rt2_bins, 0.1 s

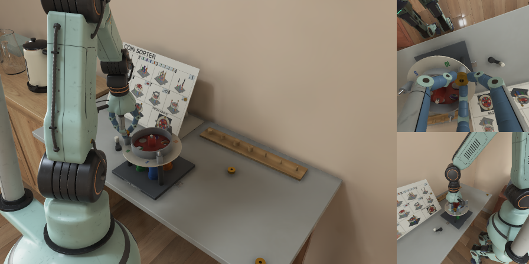R 286 194 161, 0 0 -100, 74 68 0, 20, tips 0 -21 146, 14 9 146, -13 9 146. Base. Camera -310 -558 847, 64 48 -59, 61 -79 1

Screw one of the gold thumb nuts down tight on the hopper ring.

0 127 128 128 128 128 82 246 128 128 128 128 128 128 126 127 129 128 128 128
